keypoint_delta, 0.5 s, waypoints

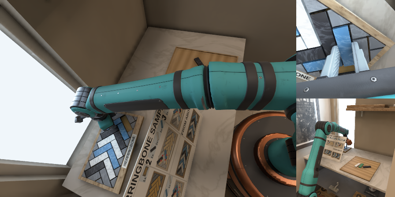R -256 613 210, 0 100 0, -48 0 88, 24. Base. Camera 649, -13 88 47, 99 14 0

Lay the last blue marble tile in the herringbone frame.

R500500500508501487493501514 B500500500
